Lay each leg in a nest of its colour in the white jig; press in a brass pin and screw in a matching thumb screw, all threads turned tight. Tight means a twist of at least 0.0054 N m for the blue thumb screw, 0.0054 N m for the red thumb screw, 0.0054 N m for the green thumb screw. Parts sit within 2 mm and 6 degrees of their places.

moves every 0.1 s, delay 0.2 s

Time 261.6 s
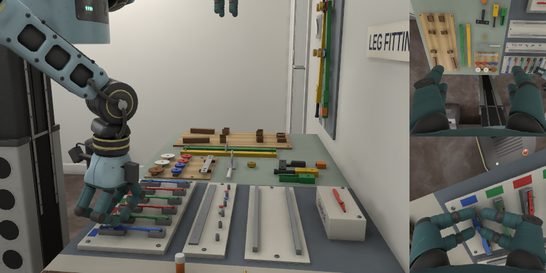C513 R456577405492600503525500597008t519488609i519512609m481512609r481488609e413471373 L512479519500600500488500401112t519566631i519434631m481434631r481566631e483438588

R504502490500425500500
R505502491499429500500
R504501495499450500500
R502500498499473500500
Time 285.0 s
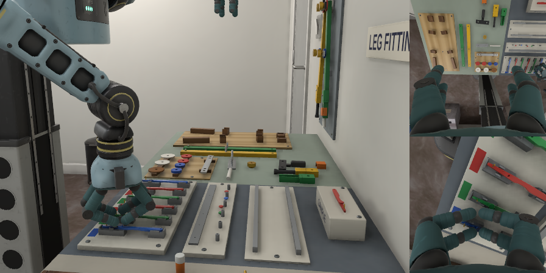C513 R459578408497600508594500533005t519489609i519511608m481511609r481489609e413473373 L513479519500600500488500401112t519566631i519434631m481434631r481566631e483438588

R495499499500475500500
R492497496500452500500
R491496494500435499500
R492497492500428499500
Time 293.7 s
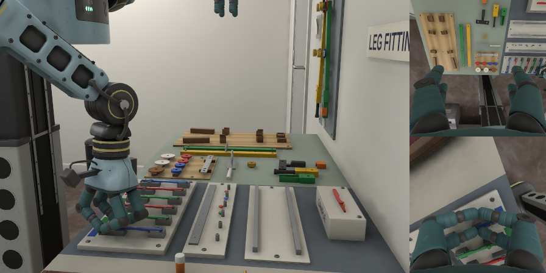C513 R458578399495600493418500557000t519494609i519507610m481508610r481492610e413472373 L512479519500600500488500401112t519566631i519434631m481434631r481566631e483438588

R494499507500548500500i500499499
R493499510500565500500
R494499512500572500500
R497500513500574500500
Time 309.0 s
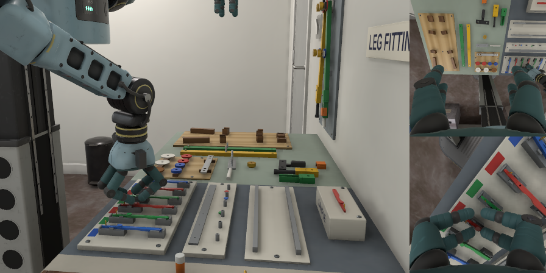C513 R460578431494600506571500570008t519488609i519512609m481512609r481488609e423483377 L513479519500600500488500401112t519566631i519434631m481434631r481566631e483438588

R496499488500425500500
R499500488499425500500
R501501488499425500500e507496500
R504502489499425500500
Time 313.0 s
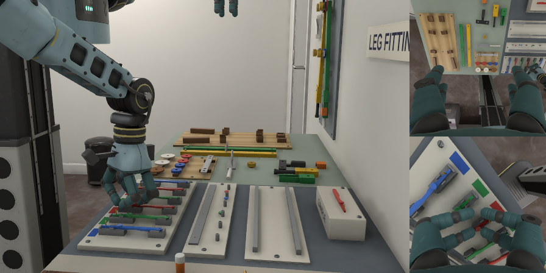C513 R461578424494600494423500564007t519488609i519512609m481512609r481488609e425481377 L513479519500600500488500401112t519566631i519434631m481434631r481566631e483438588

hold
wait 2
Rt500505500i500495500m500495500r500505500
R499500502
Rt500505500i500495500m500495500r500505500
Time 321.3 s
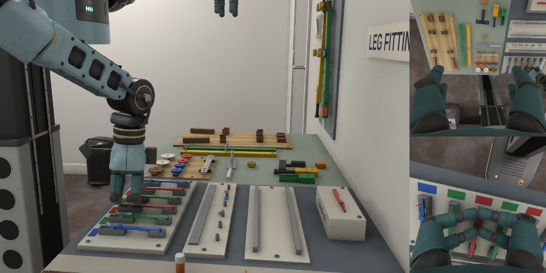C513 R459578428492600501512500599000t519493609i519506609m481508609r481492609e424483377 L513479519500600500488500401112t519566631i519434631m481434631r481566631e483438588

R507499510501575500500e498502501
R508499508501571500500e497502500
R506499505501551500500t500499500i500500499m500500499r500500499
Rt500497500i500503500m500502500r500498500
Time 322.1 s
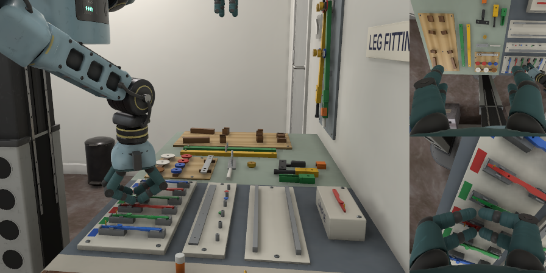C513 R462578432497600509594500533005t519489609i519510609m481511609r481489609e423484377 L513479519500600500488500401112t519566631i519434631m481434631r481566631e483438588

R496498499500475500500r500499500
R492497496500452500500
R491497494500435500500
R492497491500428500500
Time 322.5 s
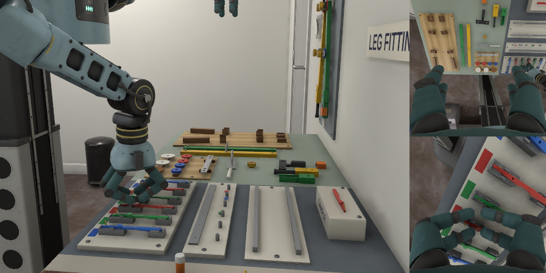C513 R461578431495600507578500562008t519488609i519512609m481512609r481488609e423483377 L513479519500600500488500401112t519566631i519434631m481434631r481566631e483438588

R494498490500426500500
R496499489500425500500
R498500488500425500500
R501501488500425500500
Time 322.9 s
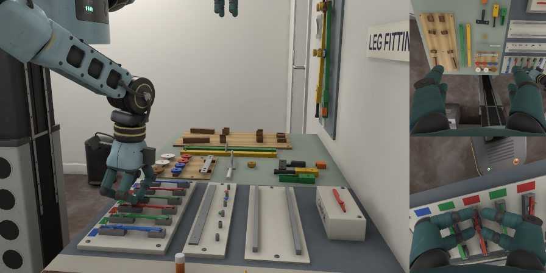C513 R459577428491600502514499599008t519488609i519512609m481512609r481488609e423482377 L513479519500600500488500401112t519566631i519434631m481434631r481566631e483438588

R503502489499425499500e508495500
R505502491499429499500t500505500i500495500m500495500r500505500e508497501
R505501495499449500500
R502500498500473500500t500505500i500495500m500495500r500505500
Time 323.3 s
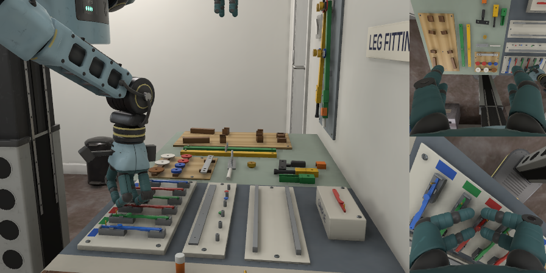C513 R460578424494600495434500575006t519489609i519512609m481511609r481488609e425481376 L513479519500600500488500401112t519566631i519434631m481434631r481566631e483438588

R500500500500490500500t500505500i500495500m500495500r500505500
Rt500501500i500499499m500498499r500502499
R499500500t500500499i500499498m500498498r500502498
R499500501500505500500i500499498
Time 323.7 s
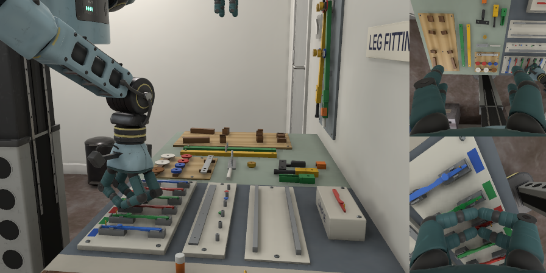C513 R461578423495600493417500556000t519494609i519507609m481507610r481492610e426481376 L512479519500600500488500401112t519566631i519434631m481434631r481566631e483438588

R497500503500525500500
R494500507500548500500
R493500510500565500500
R494500511500572500500
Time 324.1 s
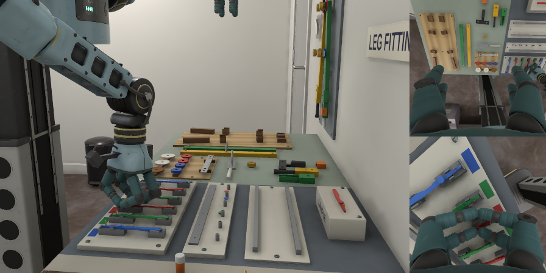C513 R460578424494600495433500575000t519493608i519507608m481508609r481492609e425481377 L513479519500600500488500401112t519566631i519434631m481434631r481566631e483438588

R496500512500574501500
R499500512500575501500
R502500512500575500500e499503501
R505500512500575500500
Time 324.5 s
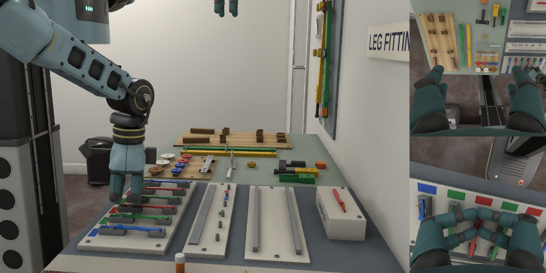C513 R459578429491600502523500597000t519493608i519507608m481508609r481492609e424483377 L512479519500600500488500401112t519566631i519434631m481434631r481566631e483438588

R507500510500575500500
R508500508501571500500
R506500505501550500500t500499500i500500499m500499499r500501499
R502499503501527500500t500497501i500503501m500502500r500498500
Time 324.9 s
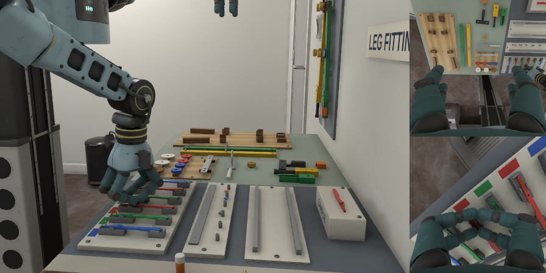C513 R461578432495600507584500554000t519493608i519507608m481508609r481492609e423484377 L513479519500600500488500401112t519566631i519434631m481434631r481566631e483438588

Rt500495501i500505501m500504500r500496500
Rm500504500
hold
R499500500500496500500
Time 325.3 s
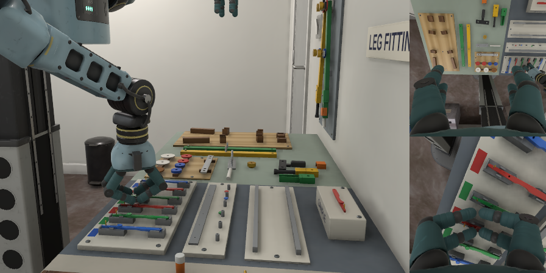C513 R462578432497600509594500533006t519489609i519511609m481510609r481489609e422484377 L513479519500600500488500401112t519566631i519434631m481434631r481566631e483438588

R496499498500476500500
R493497496500452499500
R491497494500435499500
R491497492499428499500
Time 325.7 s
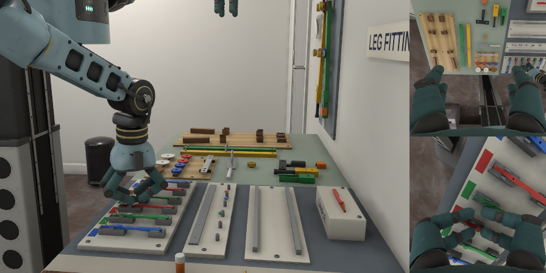C513 R461578432495600508584500554008t519488609i519512609m481512609r481488609e422484377 L513479519500600500488500401112t519566631i519434631m481434631r481566631e483438588

R493498490499426500500e507494499
R496499489499425500500
R499500488499425500500
R501501488500425500500
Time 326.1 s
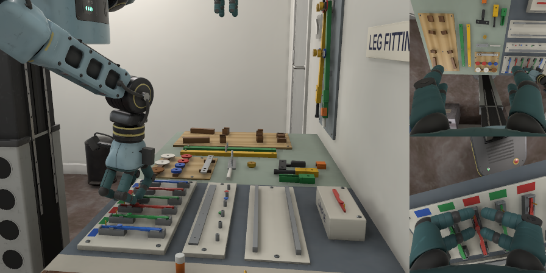C513 R459577428492600502514500599008t519488609i519512609m481512609r481488609e424482376 L512479519500600500488500401112t519566631i519434631m481434631r481566631e483438588

R504502489500425500500
R505502491499429500500
R505501494499449500500
hold
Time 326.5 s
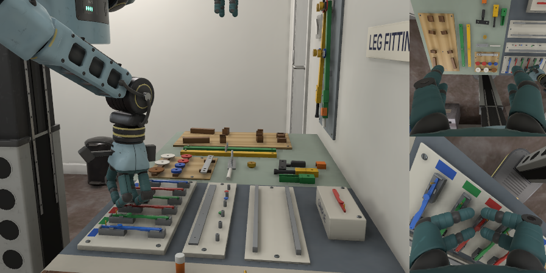C513 R461578424494600494427500568008t519488609i519512609m481512609r481488609e425481377 L512479519500600500488500401112t519566631i519434631m481434631r481566631e483438588

hold
R499500501
hold
R499500501500500500500
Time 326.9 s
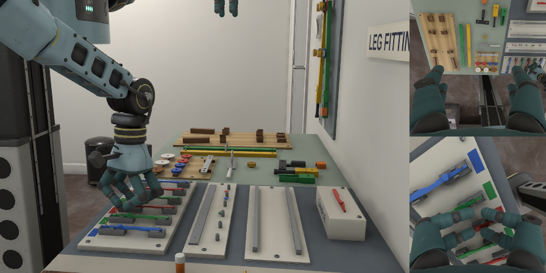C513 R461578423495600493418500557008t519488609i519512609m481512609r481488609e425481377 L513479519500600500488500401112t519566631i519434631m481434631r481566631e483438588

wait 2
Rt500505500i500495500m500495500r500505500
hold
Rt500505500i500495500m500495500r500505500
R499499501500504500500t500505500i500495500m500495500r500505500
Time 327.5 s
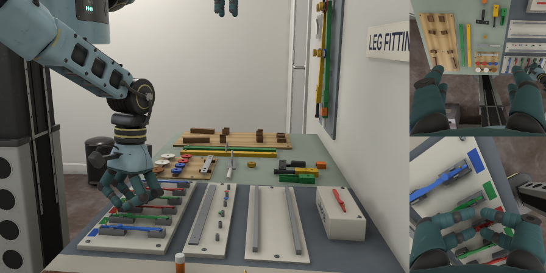C513 R461579423495600493418500557002t519491609i519509609m481509609r481491609e425481377 L513479519500600500488500401112t519566631i519434631m481434631r481566631e483438588

R497499504500524500500t500501499i500498499m500498499r500502499
R494500507500547500500t500501498i500498498m500498498r500502498
R493500509500565500500
R494500511500572500500e498502500
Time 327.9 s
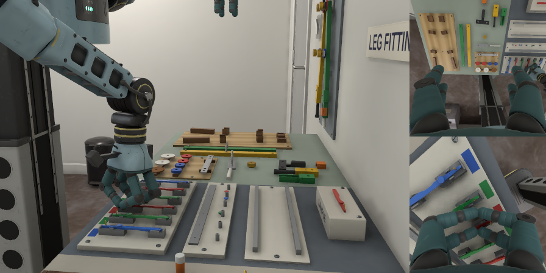C513 R460578424493600494433500574000t519493609i519507609m481508610r481492610e425482377 L512479519500600500488500401112t519566631i519434631m481434631r481566631e483438588

R497499512500574500500
R499499513500575500500
R502499512500575500500i500499499
R504500512500575500500
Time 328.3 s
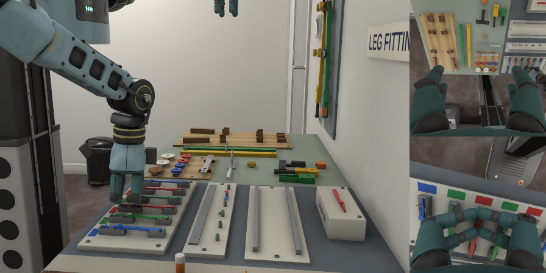C513 R459578429492600502523500597000t519494608i519507609m481508609r481492609e424483377 L513479519500600500488500401112t519566631i519434631m481434631r481566631e483438588

R507500510501575500500
R508500508501571500500
R506499505501551500500t500499500i500500499m500499499r500501499
R502499503500527500500t500496500i500503500m500502499r500498499
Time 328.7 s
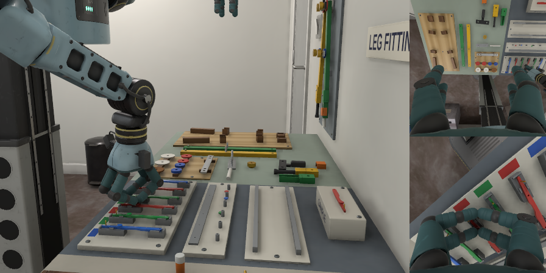C513 R462578432495600508584500555000t519494608i519507609m481508609r481492609e422484377 L513479519500600500488500401112t519566631i519434631m481434631r481566631e483438588

Rt500495501i500505501m500504500r500496500
hold
hold
R499500500500496500500t500499500
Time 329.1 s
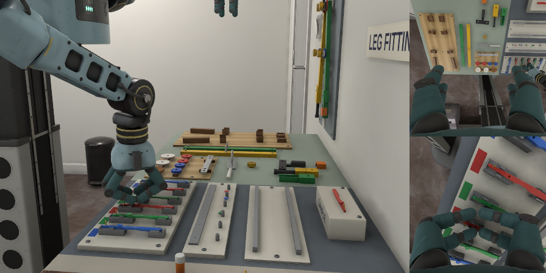C513 R462578432497600508594500533005t519489609i519511609m481511609r481489609e422485377 L513479519500600500488500401112t519566631i519434631m481434631r481566631e483438588

R496499498500476500500i500501500
R493497496500452500500e506494499
R491497493500435500500
R492497491500428500500
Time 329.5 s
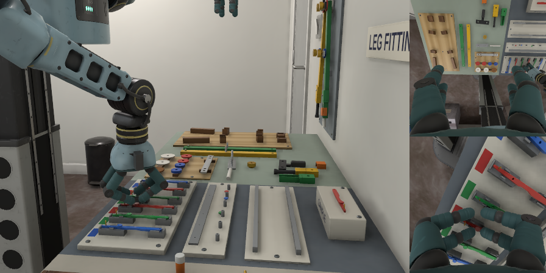C513 R461578432495600508584500554007t519488609i519512609m481512609r481488609e422484377 L513479519500600500488500401112t519566631i519434631m481434631r481566631e483438588

R493498490500426500500
R496499489500425500500
R499500489500425500500
R501501489500425500500
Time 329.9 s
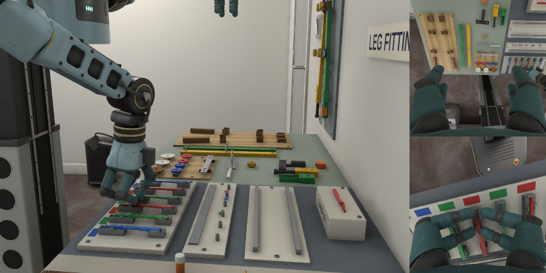C513 R459577428491600502514499599008t519488609i519512609m481512609r481488609e423482377 L513479519500600500488500401112t519566631i519434631m481434631r481566631e483438588

R504502489499425499500
R505502491499429499500t500505500i500495500m500495500r500505500
R504501494499449500500
R502500497500473500500t500505500i500495500m500495500r500505500
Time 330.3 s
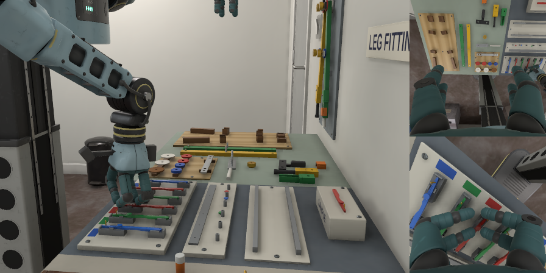C513 R460578424494600495433500575006t519489609i519512609m481511609r481489609e425481377 L513479519500600500488500401112t519566631i519434631m481434631r481566631e483438588

Rt500504500i500495500m500495500r500505500
Rt500501499i500498498m500498498r500502498
hold
R499501501500504500500r500502497
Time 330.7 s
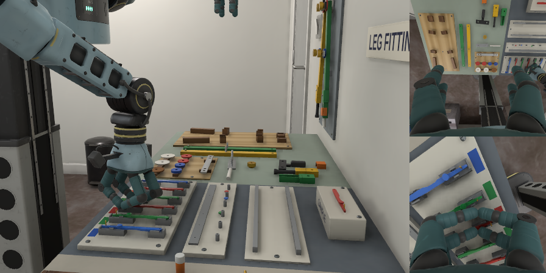C513 R461578423495600493418500557000t519494610i519507610m481508610r481492610e425481376 L512479519500600500488500401112t519566631i519434631m481434631r481566631e483438588

R496500504500525500500e503500501
R494500507500548500500
R493499510500565500500
R494499512500572501500
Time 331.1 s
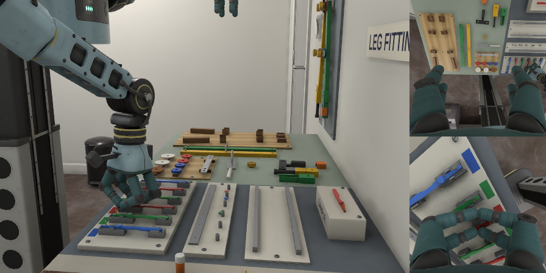C513 R460578424494600495433500575000t519493608i519507608m481508609r481492609e425481377 L513479519500600500488500401112t519566631i519434631m481434631r481566631e483438588

R496499512500574501500
R499500513500575501500
R502500512500575500500
R505500512500575500500
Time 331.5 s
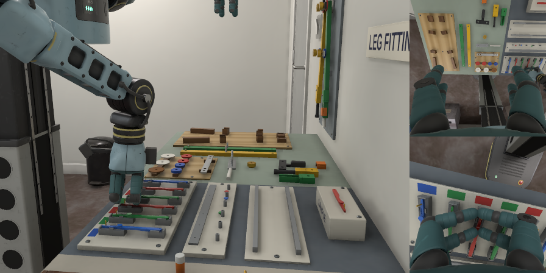C513 R459578429491600502523500597000t519493608i519507608m481508609r481492609e424483377 L513479519500600500488500401112t519566631i519434631m481434631r481566631e483438588

R507500510500575500500
R508500508500571500500e499502500
R506499505500550500500t500499500i500500499m500499499r500501499
R503499503500527500500t500497500i500503500m500502500r500498500
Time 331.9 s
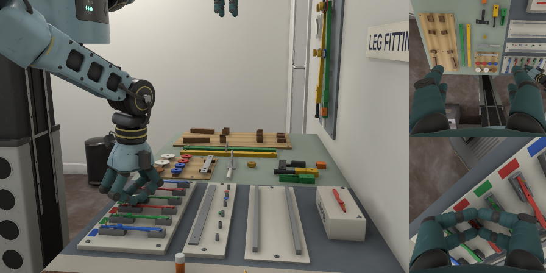C513 R461579432495600507584500554000t519493608i519507608m481508609r481492609e422484377 L513479519500600500488500401112t519566631i519434631m481434631r481566631e483438588

Rt500495501i500505501m500504500r500496500
hold
hold
R498500500500496499500t500499500
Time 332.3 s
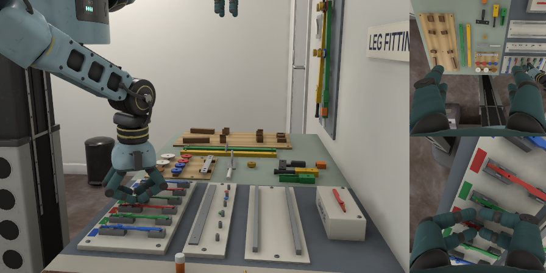C513 R462578432497600508594500533005t519489609i519511609m481511609r481489609e423484377 L513479519500600500488500401112t519566631i519434631m481434631r481566631e483438588

R495499498500475499500
R492497496500452500500
R491497494500435500500
R492497492500428500500
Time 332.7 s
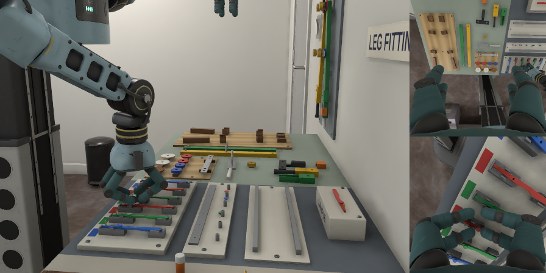C513 R461578432496600507584500555007t519488609i519512609m481512609r481488609e422484377 L513479519500600500488500401112t519566631i519434631m481434631r481566631e483438588

R494498490500426500500
R496499488500425500500
R499500488499425500500
R501501488499425500500e507496500
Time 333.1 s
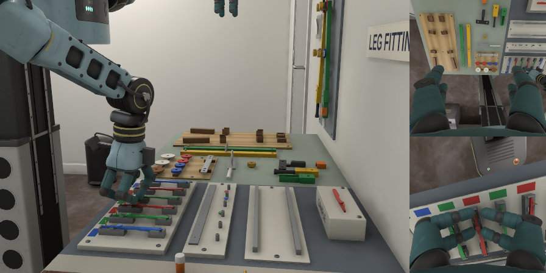C513 R459578428492600502514499599008t519488609i519512609m481512609r481488609e423482376 L513479519500600500488500401112t519566631i519434631m481434631r481566631e483438588

R504502490499425500500
R505502491500429500500
R504501494500450500500
R502500497500473500500
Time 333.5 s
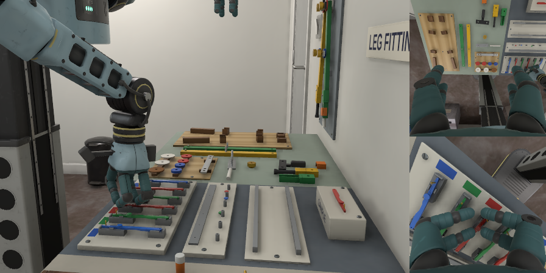C513 R461578424494600494427499568008t519488609i519512609m481512609r481488609e425481377 L513479519500600500488500401112t519566631i519434631m481434631r481566631e483438588

hold
hold
hold
hold
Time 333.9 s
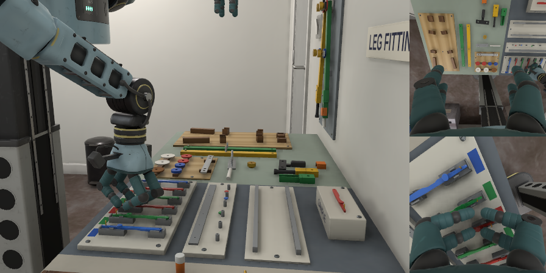C513 R461578423495600493418500557008t519488609i519512609m481512609r481488609e425481377 L513479519500600500488500401112t519566631i519434631m481434631r481566631e483438588

Rt500505500i500495500m500495500r500505500
hold
Rt500505500i500495500m500495500
R499500502499504500500t500504500i500495500m500495500r500505500
R496500504499524500500t500501499i500498499m500498499r500502499
R494500507500548500500t500502498i500496497m500496497r500504497
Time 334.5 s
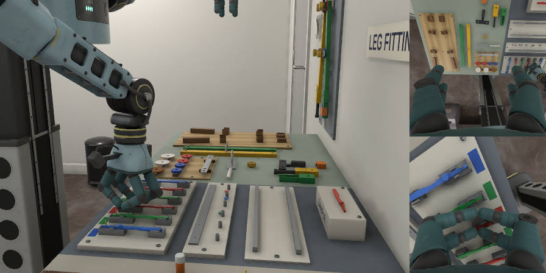C513 R461578423495600493418500557000t519493609i519508609m481508609r481492609e425481377 L513479519500600500488500401112t519566631i519434631m481434631r481566631e483438588

R493500510500565500500t500501499i500499498m500498498r500502498
R494500512500572500500t500501499
R497500513500574500500m500498498
R499500513500575500500e499502500
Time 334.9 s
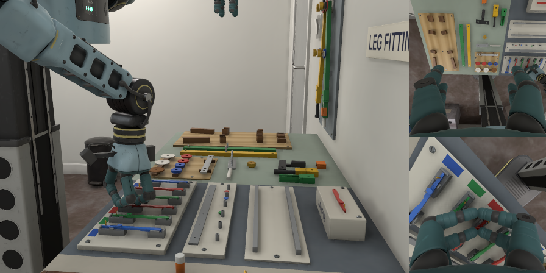C513 R459578426492600497469500595000t519494609i519507609m481508609r481492609e424482377 L513479519500600500488500401112t519566631i519434631m481434631r481566631e483438588

R502500512500575500500
R504499511501575500500
R507499510501575500500
R508500508501571500500
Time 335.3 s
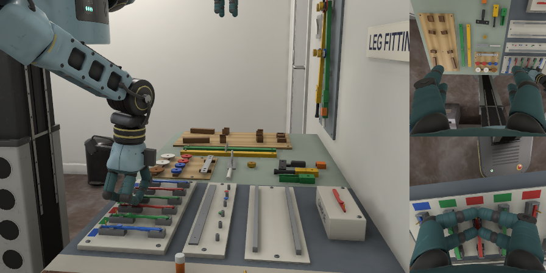C513 R460579430492600503544500590000t519494609i519507609m481508609r481492609e423483377 L513479519500600500488500401112t519566631i519434631m481434631r481566631e483438588

R506500505500551500500t500499500i500500499m500499499r500501499
Rt500496500i500503500m500502500r500498500
Rt500495500i500505500m500504500r500496500
Rr500496500
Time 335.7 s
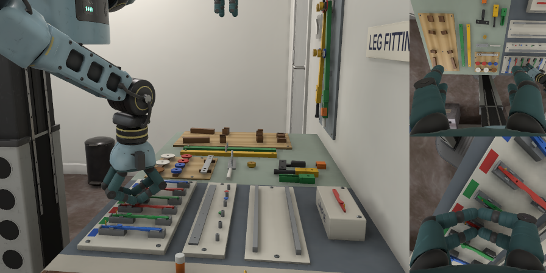C513 R462579432497600508594500535000t519492609i519508608m481508609r481492609e422485377 L512479519500600500488500401112t519566631i519434631m481434631r481566631e483438588

hold
Rt500499500
hold
R498499501500496500500
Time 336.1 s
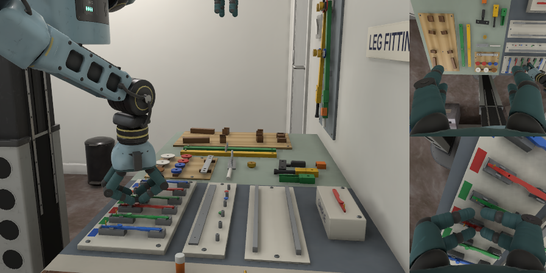C513 R462579432497600508594500533007t519488609i519512609m481512609r481488609e422485377 L513479519500600500488500401112t519566631i519434631m481434631r481566631e483438588

R496498499500476500500
R492497496500453500500
R491497493500435500500
R492497491500428500500
R494498490500426500500e506494499
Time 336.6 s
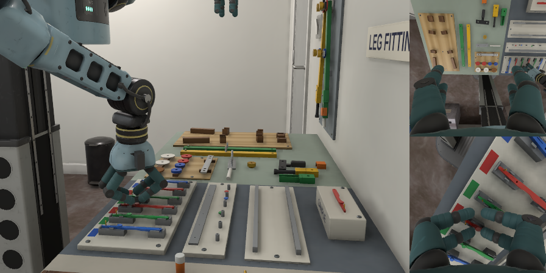C513 R461578431494600506571500570008t519488609i519512609m481512609r481488609e422484377 L513479519500600500488500401112t519566631i519434631m481434631r481566631e483438588

R496499489500425500500
R499500489500425500500
R501501489499425500500
R504501490499425500500
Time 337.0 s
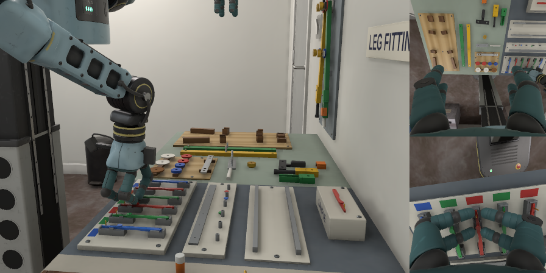C513 R459578428491600501503499600008t519488609i519512609m481512609r481488609e424482377 L513479519500600500488500401112t519566631i519434631m481434631r481566631e483438588

R505502491500429500500t500505500i500495500m500495500r500505500
R505501494500449500500
Rt500505500m500495500r500505500
Rt500504500i500495500m500495500r500505500
